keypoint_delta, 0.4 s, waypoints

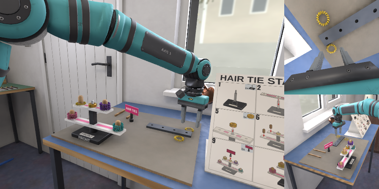R 212 252 580, -1 100 0, -75 0 66, 53. Camera 1059, 1 23 97, 100 -3 0

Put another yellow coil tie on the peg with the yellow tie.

R500526499499499499500499500
